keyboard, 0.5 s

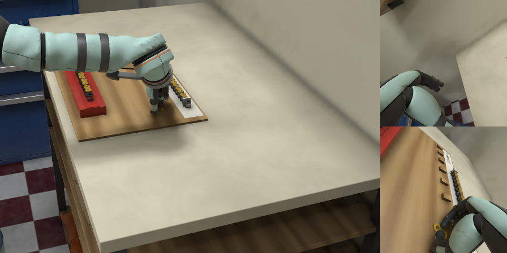R -49 593 1000, 0 100 0, 24 0 97, 0, tips 15 29 91, 16 47 92, 5 36 59. L -416 252 1427, 0 100 0, -73 0 -69, 81, tips 13 10 103, 18 -89 104, 3 -90 105. Camera 1426, 2 54 84, 100 -4 0

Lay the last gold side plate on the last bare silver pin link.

R> a9 r15 w7 e3 thumb -1 -1 1 middle 0 0 -1
